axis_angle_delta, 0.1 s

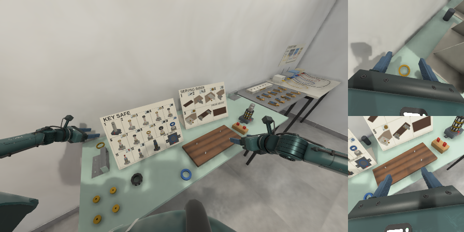R 531 -245 987, 72 24 -65, 34 -94 2, 78. L 534 571 900, 75 -23 -61, -35 -93 -8, 72. Base. Camera 116 13 1403, 79 12 -60, 15 -99 0

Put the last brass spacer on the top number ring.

right position: 0.0 0.0 0.0
left position: -0.5 0.6 -4.5; rotation: -0.59 0.15 0.80 6.3
base: 0.0 0.0 0.0
